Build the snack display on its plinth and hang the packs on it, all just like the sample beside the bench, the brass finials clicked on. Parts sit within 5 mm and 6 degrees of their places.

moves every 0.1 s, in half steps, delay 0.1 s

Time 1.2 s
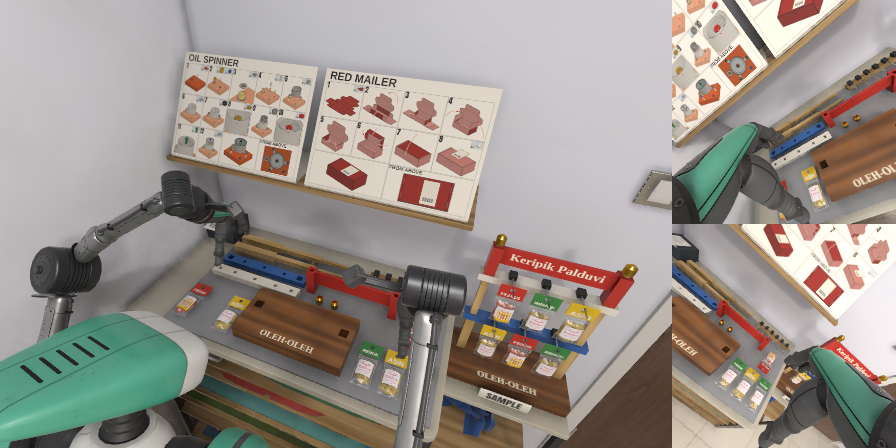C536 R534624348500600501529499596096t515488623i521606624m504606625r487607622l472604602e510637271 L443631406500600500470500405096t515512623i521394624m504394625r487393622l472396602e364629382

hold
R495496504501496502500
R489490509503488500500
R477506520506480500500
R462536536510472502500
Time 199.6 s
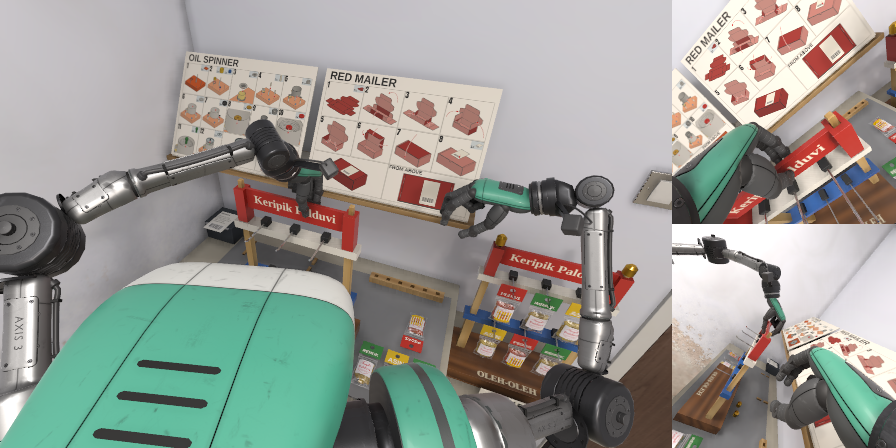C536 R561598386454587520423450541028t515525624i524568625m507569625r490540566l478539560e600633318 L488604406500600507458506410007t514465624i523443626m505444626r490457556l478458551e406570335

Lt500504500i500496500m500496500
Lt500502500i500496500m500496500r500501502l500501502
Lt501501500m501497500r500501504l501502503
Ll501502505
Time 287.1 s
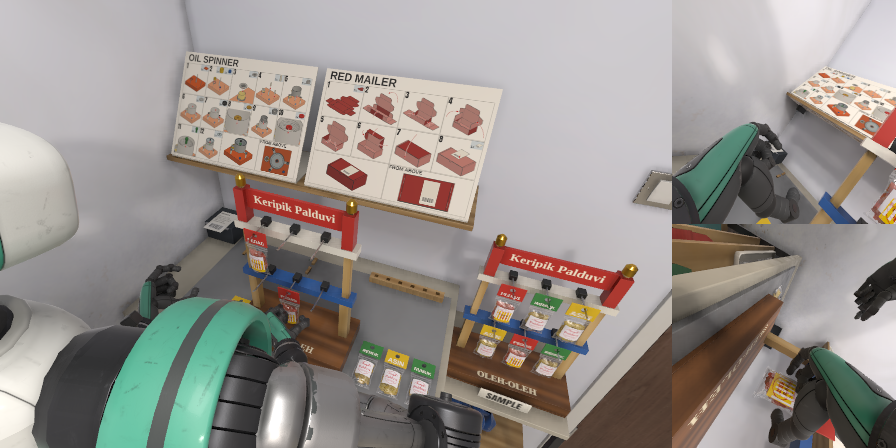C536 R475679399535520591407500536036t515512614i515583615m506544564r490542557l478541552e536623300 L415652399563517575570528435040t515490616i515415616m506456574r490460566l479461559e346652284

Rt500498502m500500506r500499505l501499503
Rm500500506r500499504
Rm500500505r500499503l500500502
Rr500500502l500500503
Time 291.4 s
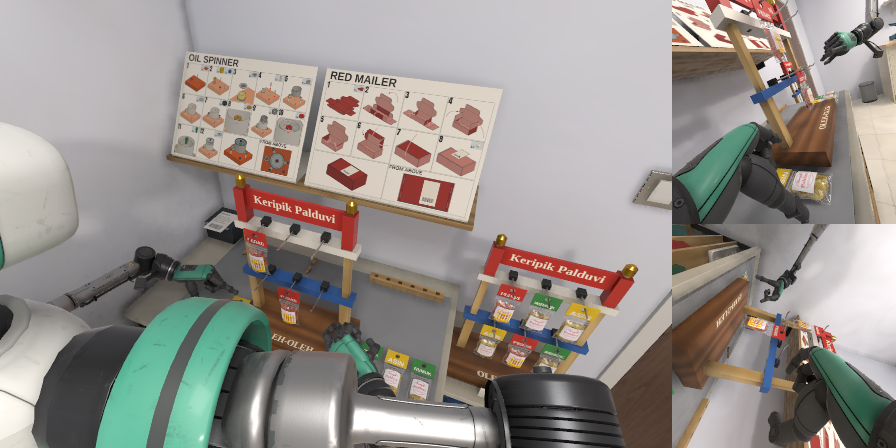C536 R514660370529524593409476534040t515509615i515585617m506544574r490540566l478539560e547579283 L421691417547586480412544483069t515510624i515397625m506456574r490460566l479461559e349639351

L499512496517524522500
L499510496517524522500e510490515
L499508496517526522500
L500508494517526522500
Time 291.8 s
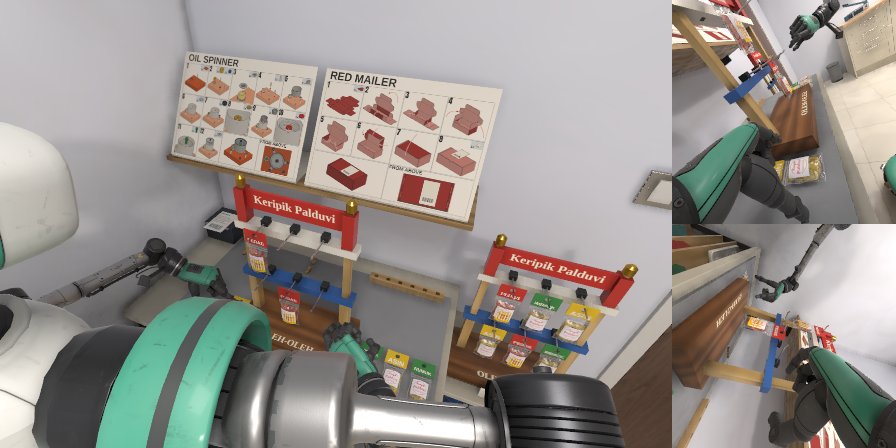C536 R514660370529524593409476534040t515509615i515585617m506544574r490540566l478539560e547579283 L420694416528595485404529506069t515510624i515397625m506456574r490460566l479461559e350635355

L502506496517526522500
L500508497516526521500
L500508497516526521500
L502512499512520516500
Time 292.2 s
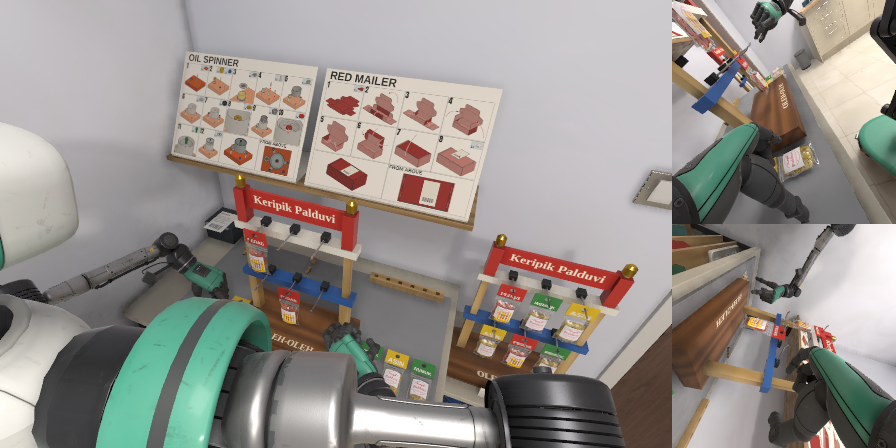C536 R514660369529524593409476534040t515509615i515585617m506544574r490540566l478539560e547579283 L419696416510599493404511527069t515510624i515397625m506456574r490460566l479461559e353633359

L502514499508514512500
hold
L500502500
hold
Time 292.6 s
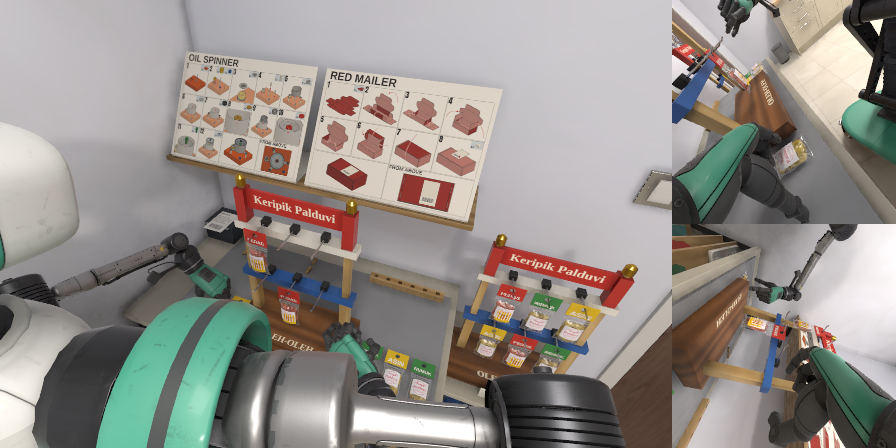C536 R514660370529524593409476534040t515509615i515585617m506544574r490540566l478539560e547579283 L419699416500600499408500538069t515510624i515397625m506456574r490460566l479461559e355631361

hold
L502492499498500494500
L503488500496502490500
L501504502498502491500
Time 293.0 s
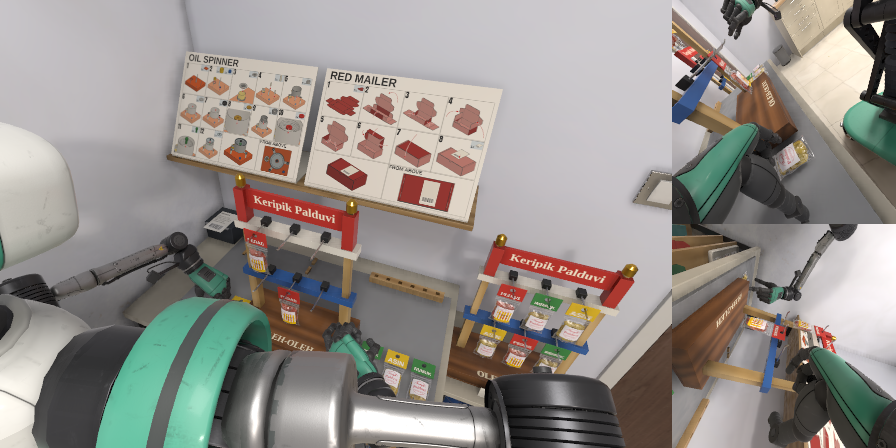C536 R514660370529524593409476534040t515509615i515585617m506544574r490540566l478539560e547579283 L419698416503600498408503538069t515510624i515397625m506456574r490460566l479461559e355631361

L501522502
L500530500
L497528500
L490516504
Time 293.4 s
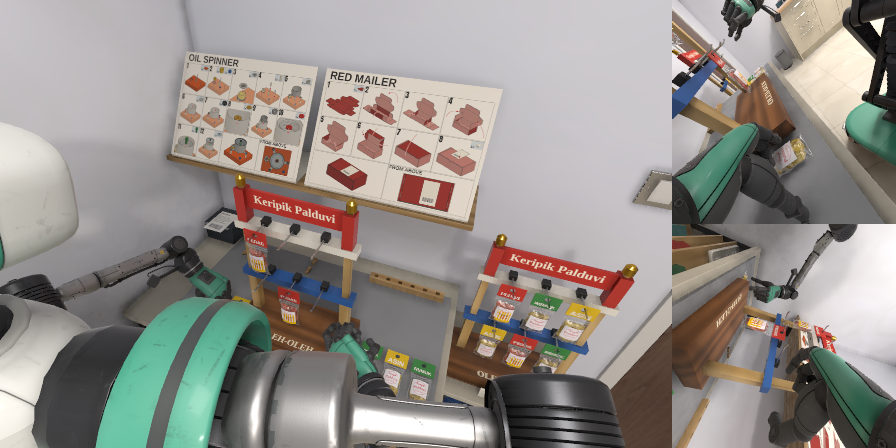C536 R514660370529524593409476534040t515509615i515585617m506544574r490540566l478539560e547579283 L420702416505600498408506539069t515510624i515397625m506456574r490460566l479461559e358631361

L481504509
L477500510
L475500508t500497501i500503501
L477498510
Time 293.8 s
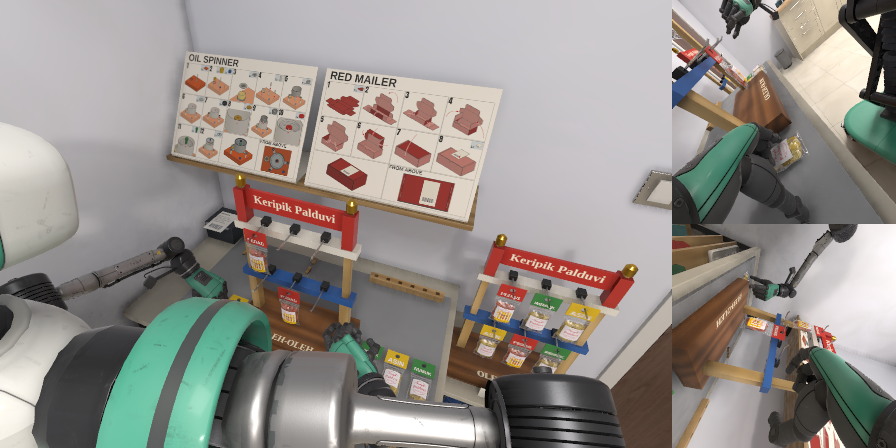C536 R514660369529524593409476534040t515509615i515585617m506544574r490540566l478539560e547579283 L416704417506600498408506539069t515510624i515397625m506456574r490460566l479461559e358631361

L481494509t500493502i500507502m500500499r500500498l500500499
L497488503t500492502i500508502m500500497r500500497l500500497
L510482496501500502500
L519488491501500504500t500494501i500506501m500500497r500500497l501500497
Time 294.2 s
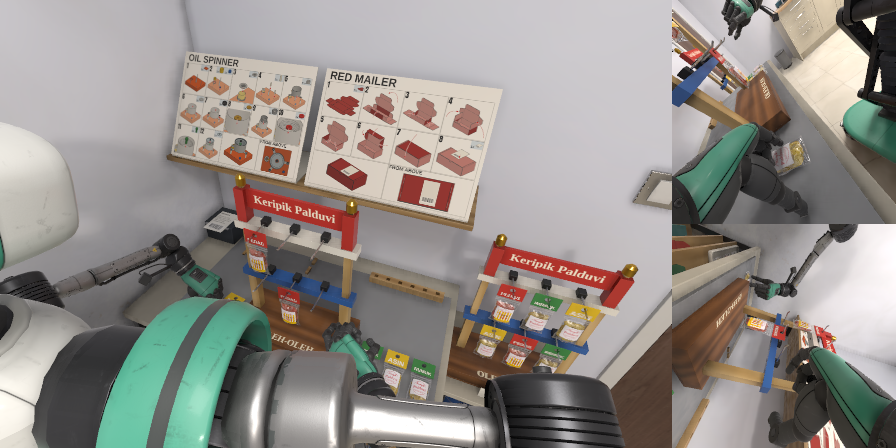C536 R514660370529524593409476534040t515509615i515585617m506544574r490540566l478539560e547579283 L414702418505600498408506539057t516503626i515405627m506456572r490460564l479461558e356630361

L525498489502500506500t499502498i500497498m500500503r500500503l500500503
L528502489502500506500t499498498i500501498
L523502490t500496497i500505494
L515500492t500492493i500508492
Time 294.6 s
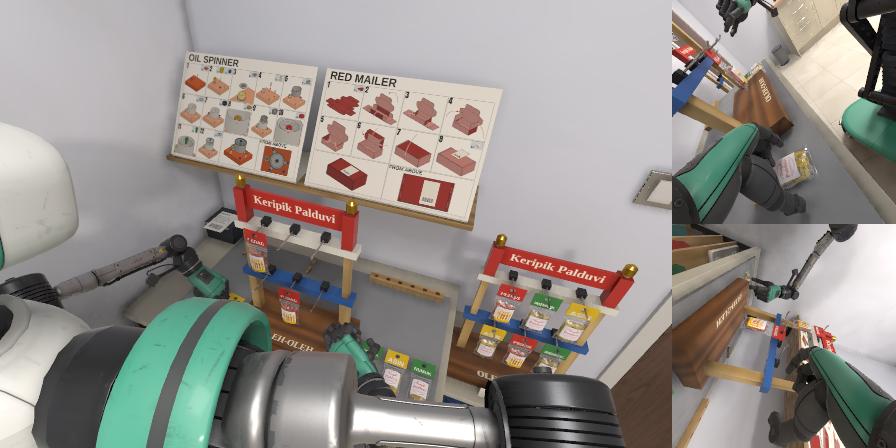C536 R514660369529524593409476534040t515509615i515585617m506544574r490540566l478539560e547579283 L418701416501600499408501539053t515500625i515407626m506456574r490460566l479461559e356631361

Lt500495496i500505494
Lt500496497i500500501
Lt500495499i500505499m500500499r500500499l500500499
Lt501499497i500501498m501500500r499500500
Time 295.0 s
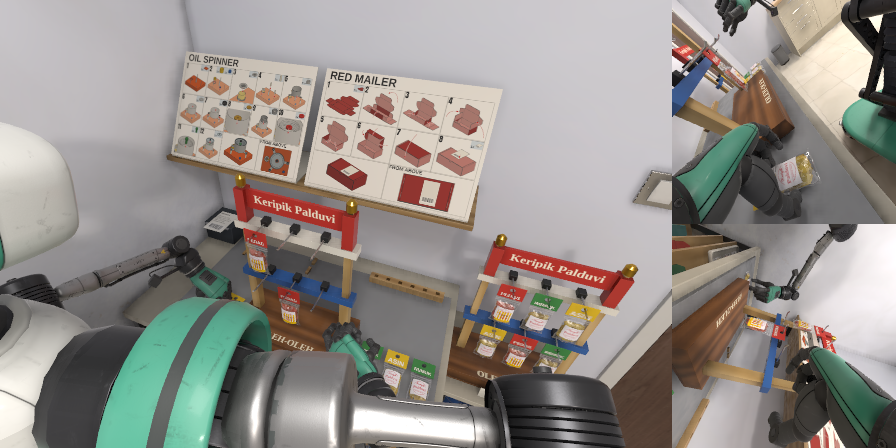C536 R514660370529524593409476534040t515509615i515585617m506544574r490540566l478539560e547579283 L420701416501600499408501539042t515492620i515414621m506456574r490460566l479461560e357631361

Lt498501497m500500501
L498500501501502502500t500502498m500500501
L498500504501508502500l500500501
L498504507500516503500
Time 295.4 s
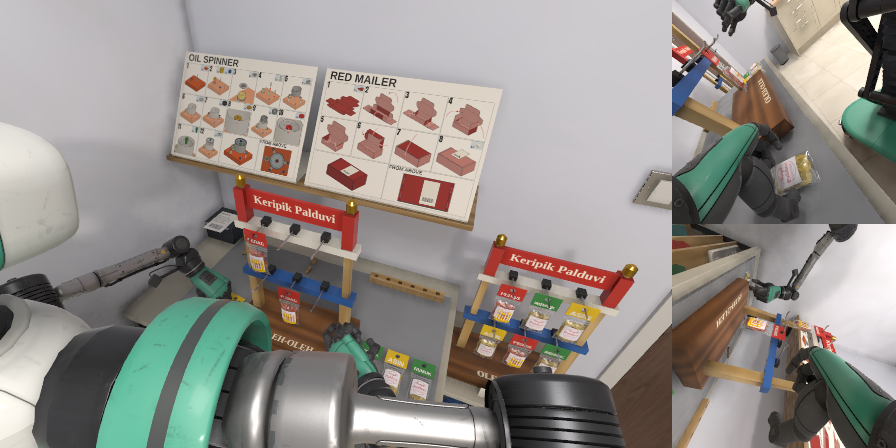C536 R514660369529524593409476534040t515509615i515585617m506544574r490540566l478539560e547579283 L419701416501600500408501540041t515491617i515415618m506456575r490460566l478461559e357631361

L498508507498520501500
L498514504500516500500
L500522503
L498524501t500495492i500505492r501500500
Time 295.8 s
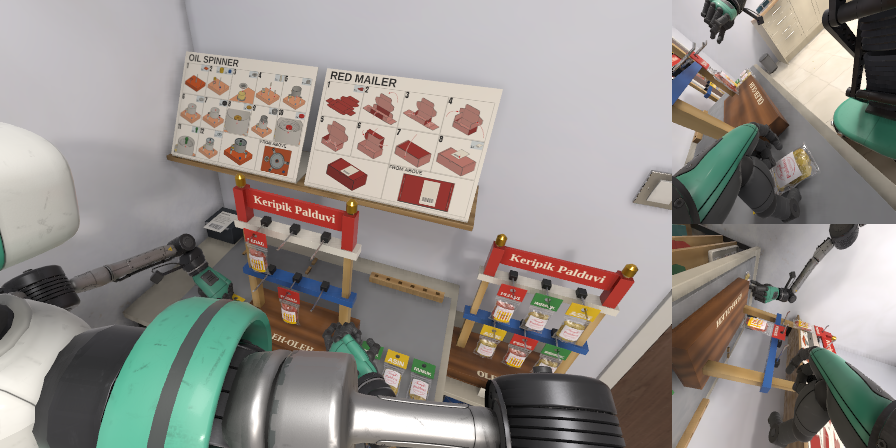C536 R514660370529524593409476534040t515509615i515585617m506544574r490540566l478539560e547579283 L419704417500600500414501551041t516491617i515415618m506456575r490460566l478461560e364628364

R499498498 L500518500
L498512501t500496493i501504493
L500510500t501496495i501504496
L500508500t501496497i501505498
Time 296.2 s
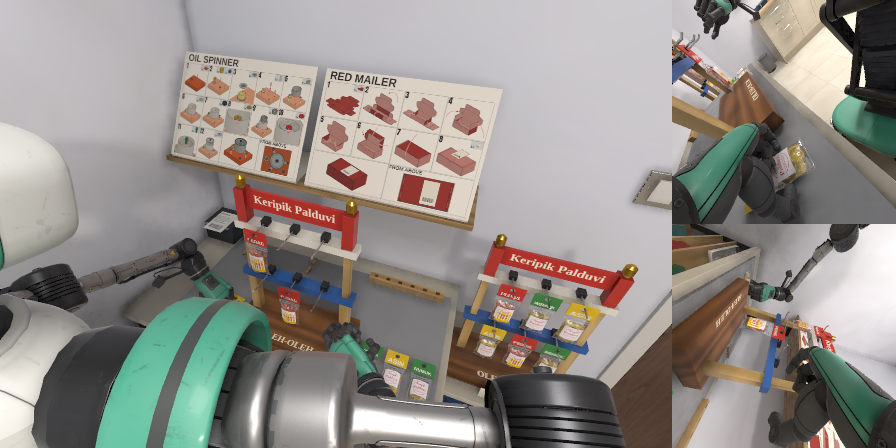C536 R514660369529524593409476534040t515509615i515585617m506544574r490540566l478539560e547579283 L419708417500600500414500551033t516486609i516421609m506456575r490460566l478461560e368627364

Lt500499499i500501500m500500499
L499506498t499497501i500503501m500500498r500500498l501500498
Li500504500m500500497r500500497
Lm500500497l501500497
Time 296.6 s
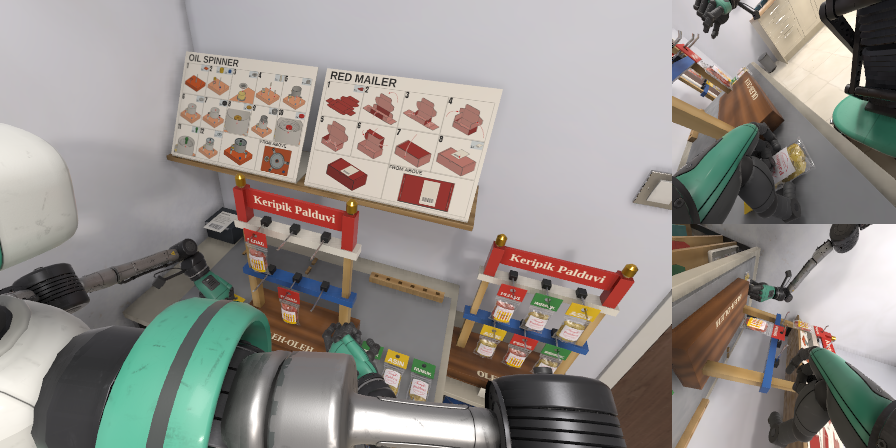C536 R514660369529524593409476534040t515509615i515585617m506544574r490540566l478539560e547579283 L419708417501600500414501551031t516485608i516421608m506456573r490460565l479461559e369627364

Lm500500497r500500497
Lm500500497r500500497l500500498
L499496498
L499474498m500500497r499499498l500499498
L504444502500500497500
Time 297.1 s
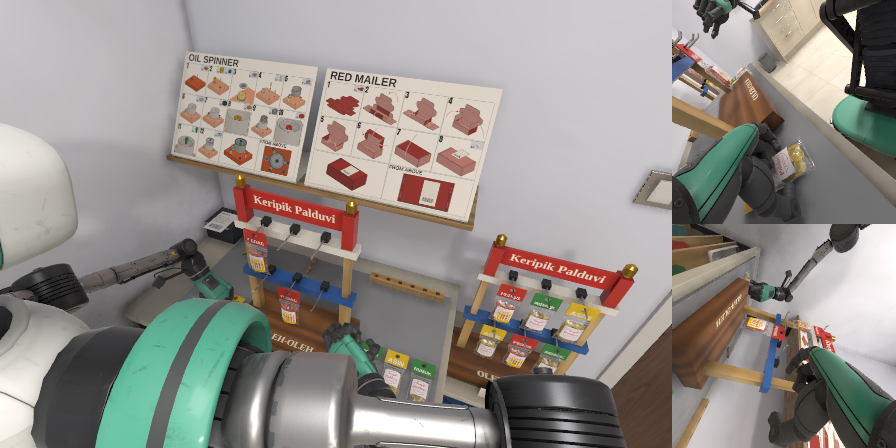C536 R514660369529524593409476534040t515509615i515585617m506544574r490540566l478539560e547579282 L419708417500600500414500551031t516485608i516422609m506456569r491460561l479460556e368628364

L513416502503500492500t500495499i500505499m500500498r500499498l500499498
L525412507507500483500t501494499i501505499m500499498r500499498l500499498
L537426512506502473500
L543450516505502466500i501506499m500500497r500499498l500499498
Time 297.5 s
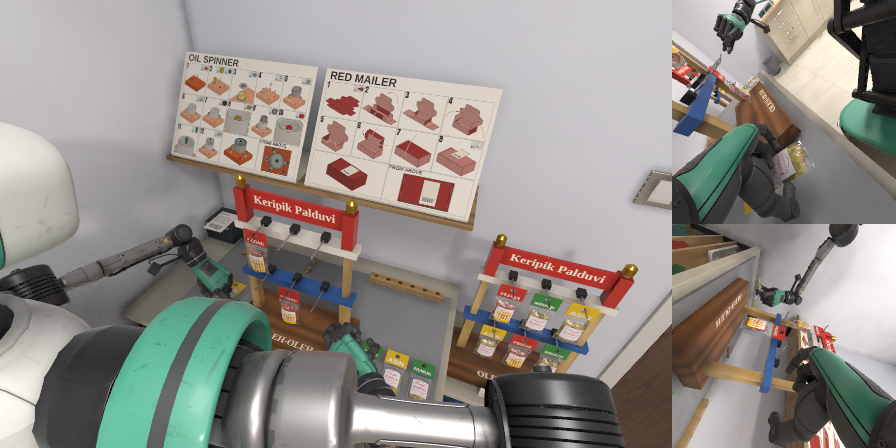C536 R514660369529524593409476534040t515509615i515585617m506544574r490540566l478539560e547579283 L422692418506600503414504551031t515485609i516422609m506456567r490459559l478459554e358628364

L537476515507500462500
L522496513508498464500
L509506508512498465500m500499499r499499498l500500499e497528476
L498514501515496466500
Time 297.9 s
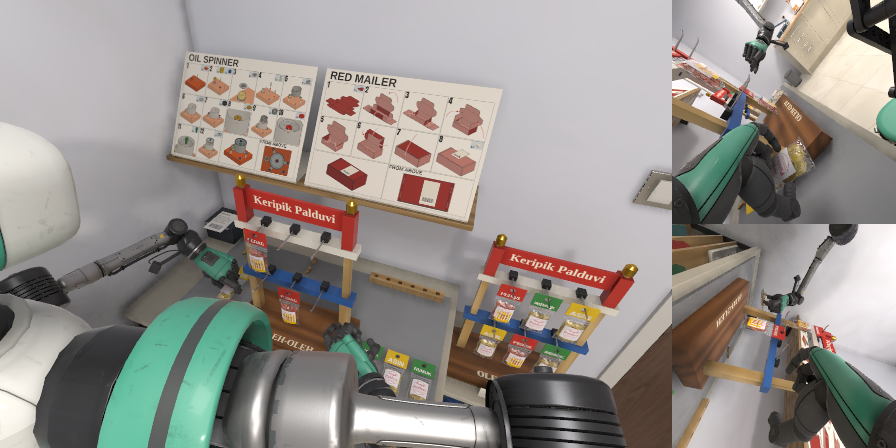C536 R514660369529524593409476534040t515509615i515585617m506544574r490540566l478539560e547579283 L431685422532594508418523552031t516484609i516422609m506456564r490458557l478458552e358629362

L492520497518496469500
L485522492522494470500
L480520486523492472500
L477520480524490473500
